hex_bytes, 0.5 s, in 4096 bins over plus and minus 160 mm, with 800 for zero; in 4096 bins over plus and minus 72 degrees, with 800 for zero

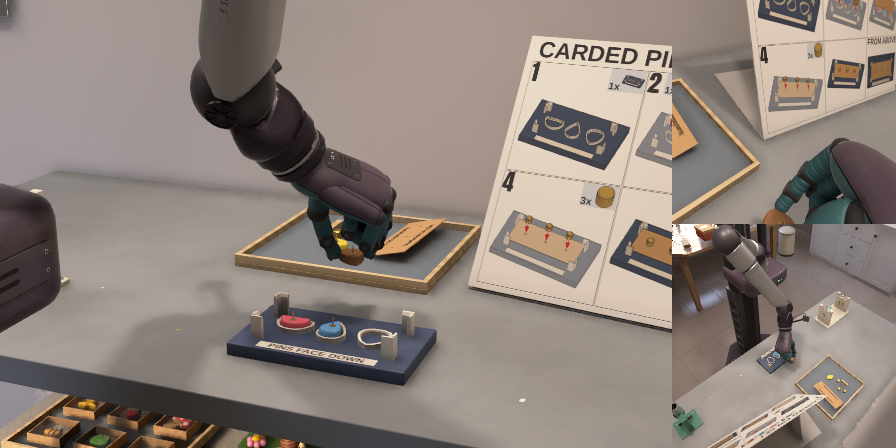R 16 353 1008, -2 93 37, 100 0 6, 11, tips 16 29 125, 16 65 125, 7 45 63, -10 43 56, -22 42 51. Base. Camera 426, 0 31 95, 100 0 0

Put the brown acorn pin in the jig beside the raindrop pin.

3C28E1782704805A96FFF800800800800800800800800800800800800800800800800800800
